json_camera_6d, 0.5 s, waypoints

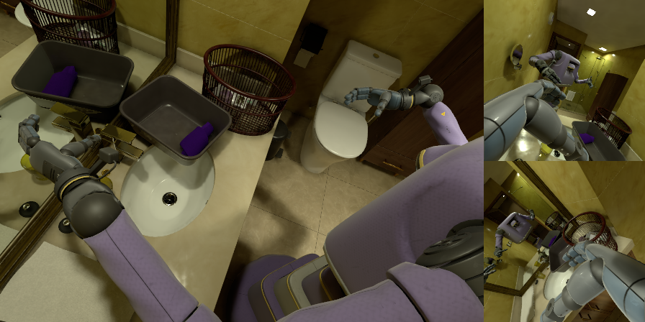R 356 -163 837, -79 52 -32, -59 -52 61, 83, tips 17 -11 104, 26 92 107, 7 92 107. L -327 -53 527, -17 -57 81, 90 24 36, 83, tips 17 11 104, 26 -92 107, 7 -92 107. Camera 937, 23 -52 -82
{"right": {"position": [0.356, -0.163, 0.837], "rotation": [-0.151, -0.674, -0.724, -0.594, -0.523, 0.611], "gripper": 0.083, "thumb": [0.017, -0.011, 0.104], "index": [0.026, 0.092, 0.107], "middle": [0.007, 0.092, 0.107]}, "left": {"position": [-0.327, -0.053, 0.527], "rotation": [0.393, -0.790, -0.470, 0.903, 0.237, 0.357], "gripper": 0.083, "thumb": [0.017, 0.011, 0.104], "index": [0.026, -0.092, 0.107], "middle": [0.007, -0.092, 0.107]}}

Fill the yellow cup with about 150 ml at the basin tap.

{"right": {"position": [0.356, -0.163, 0.837], "rotation": [-0.149, -0.674, -0.724, -0.594, -0.524, 0.610], "gripper": 0.083, "thumb": [0.017, -0.011, 0.104], "index": [0.026, 0.092, 0.107], "middle": [0.007, 0.092, 0.107]}, "left": {"position": [-0.352, -0.004, 0.559], "rotation": [0.263, -0.862, -0.434, 0.936, 0.120, 0.330], "gripper": 0.083, "thumb": [0.017, 0.011, 0.104], "index": [0.026, -0.092, 0.107], "middle": [0.007, -0.092, 0.107]}}
